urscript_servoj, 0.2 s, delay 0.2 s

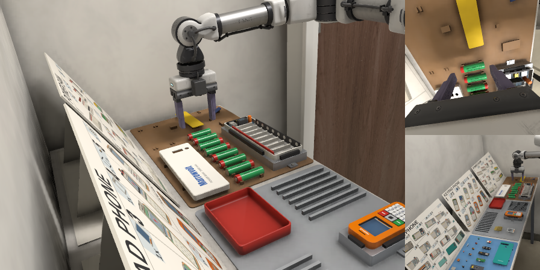R joints 78 92 -94 93 -88 86 -100, 704 -290 53, 0 0 -100, -91 -41 0, 77. Torso joints 614. Base. Camera 670 556 405, 3 -90 -43, -99 2 -10
servoj([1.3674, 1.6101, -1.6444, 1.6180, -1.5303, 1.4957, -1.7503])
rq_move(77)
set_torso([0.614])
set_base([0.000, 0.000, 0.0000])

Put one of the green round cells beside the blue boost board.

servoj([1.3671, 1.5990, -1.6562, 1.6192, -1.5431, 1.4829, -1.7527])
set_base([0.000, 0.000, 0.0001])
